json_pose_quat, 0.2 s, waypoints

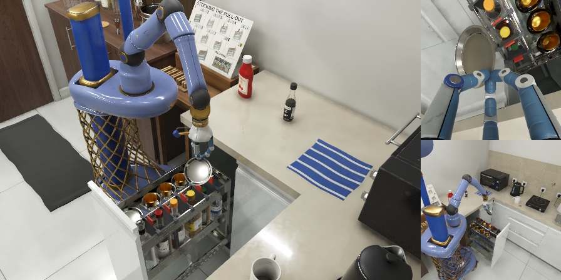R 499 -224 503, 6 -11 -99, -9 99 -12, 0, tips 0 -10 146, 7 3 144, -6 3 144. Base. Camera 980 -1163 1480, -33 69 -65, 90 43 1
{"arm": {"position": [0.499, -0.224, 0.503], "rotation": [0.029, -0.045, 0.997, -0.057], "gripper": 0.000, "thumb": [0.000, -0.010, 0.146], "index": [0.007, 0.003, 0.144], "middle": [-0.006, 0.003, 0.144]}, "base": [0.000, 0.000, 0.000]}

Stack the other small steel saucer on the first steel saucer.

{"arm": {"position": [0.463, -0.252, 0.475], "rotation": [0.025, 0.006, 0.998, -0.049], "thumb": [0.000, 0.004, 0.138], "index": [0.001, -0.006, 0.139], "middle": [-0.002, -0.006, 0.140]}}
